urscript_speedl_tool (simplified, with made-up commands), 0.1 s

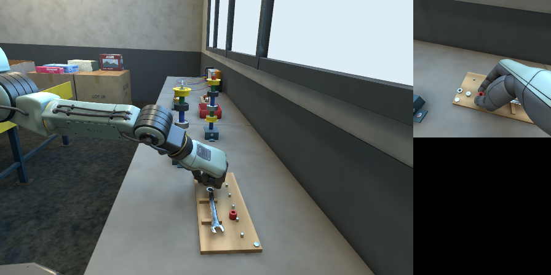R 20 364 640, 1 88 47, 100 0 -2, 4, tips 20 37 149, 22 68 150, 8 52 87, -13 49 77. Camera 394, 2 35 94, 100 -5 0

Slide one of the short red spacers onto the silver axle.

speedl(in_tool([0.000, 0.000, 0.000, 0.00, 0.00, 0.00]), a=5)
rq_move(255)
set_thumb([-0.009, 0.013, 0.003])
set_index([0.000, 0.000, 0.000])
set_middle([0.000, 0.001, -0.027])
set_ring([0.000, 0.000, 0.000])
